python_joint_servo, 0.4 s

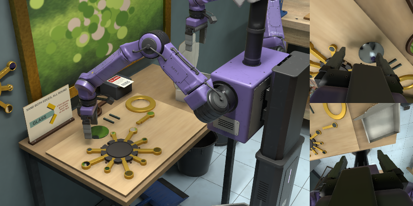R joints 156 31 65 109 0 -109 99, 351 -80 333, 0 0 -100, 0 -100 0, 94. L joints 133 2 -19 86 32 -58 22, 550 376 58, 0 0 -100, 53 -85 0, 94. Torso joints 651. Base. Camera -540 1318 1035, 53 -67 -52, -78 -62 -1
right.servo_j([2.717, 0.547, 1.137, 1.896, 0.000, -1.902, 1.734])
right.gripper.move(0.094)
left.servo_j([2.319, 0.033, -0.333, 1.501, 0.557, -1.009, 0.390])
left.gripper.move(0.094)
torso.move(0.651)
base.move(0.000, 0.000, 0.000)

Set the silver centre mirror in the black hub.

right.servo_j([2.717, 0.548, 1.137, 1.896, 0.001, -1.903, 1.733])
left.servo_j([2.220, 0.016, -0.286, 1.334, 0.570, -1.078, 0.455])
